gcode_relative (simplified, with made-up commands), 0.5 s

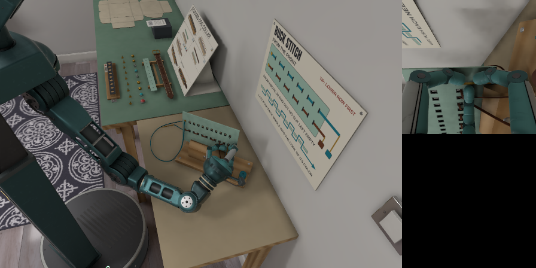R 398 -490 123, 98 17 -7, -14 48 -87, 15, tips 0 -16 136, 14 8 136, -13 8 136. Base. Camera -193 -754 889, 56 37 -74, 59 -81 4

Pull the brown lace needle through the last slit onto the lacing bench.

G91 G1 X0.0 Y0.0 Z0.0 A0.0 B0.0 C0.0 S2.6
M100 (thumb) 0.0 7.4 0.1
M100 (index) -6.6 -4.6 -0.5
M100 (middle) 6.0 -3.4 0.6
